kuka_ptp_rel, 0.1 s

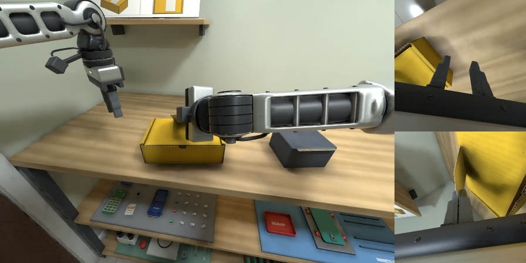R joints 99 26 -94 118 -146 65 4, 506 35 938, 81 40 -43, -47 0 -88, 0. L joints 119 34 -110 71 -67 95 -12, 527 231 941, 0 0 -100, 71 70 0, 35. Torso joints 246. Base. Head 0 34. Camera 129 0 1138, 83 0 -56, 0 -100 0

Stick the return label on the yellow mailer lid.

R: PTP_REL {A1 -1.21, A2 -0.07, A3 -0.67, A4 0.71, A5 -1.92, A6 0.47, A7 0.97}
R: GRIP(0.0)
